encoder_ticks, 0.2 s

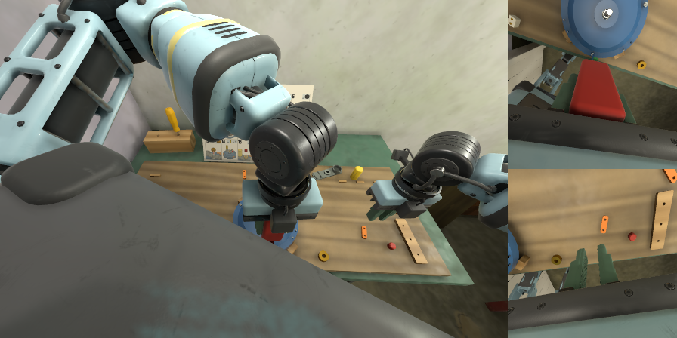R joints 102 37 -95 108 -92 85 -138, 435 -146 149, 0 0 -100, 48 -87 -1, 17. L joints 127 24 -101 134 107 -74 136, 253 66 234, -3 0 -100, 51 -86 -2, 42. Torso joints 494. Base. Camera 113 35 573, 57 30 -77, 46 -89 0
3209,2465,965,3272,996,3010,480,17,3493,2319,897,3578,3266,1206,3598,42,494,0,0,2048

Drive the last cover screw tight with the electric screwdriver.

3209,2465,965,3274,995,3009,480,17,3481,2323,897,3568,3273,1209,3583,32,494,0,0,2048
